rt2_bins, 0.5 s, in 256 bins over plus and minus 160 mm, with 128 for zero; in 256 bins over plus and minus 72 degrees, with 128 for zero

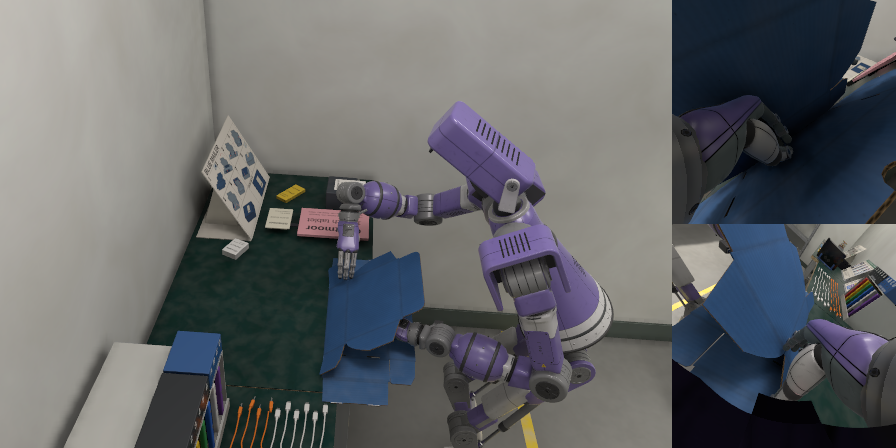R 482 -175 856, 1 -4 -100, -1 100 -4, 96, tips 15 -12 123, 21 97 126, 4 106 125, -13 106 122. L 416 39 800, 66 -26 -70, -65 26 -71, 4, tips 15 -40 123, 21 -59 125, 4 -59 125, -12 -60 121. Base. Camera 479 1323 2065, 3 -82 -58, -100 -6 4

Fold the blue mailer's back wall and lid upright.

0 158 127 130 128 128 128 0 128 128 128 128 127 128 128 128 128 128 128 128 128 128 128 128 128 128 182 128 132 128 128 128 128 128 128 128 128 128 128 128 128 128
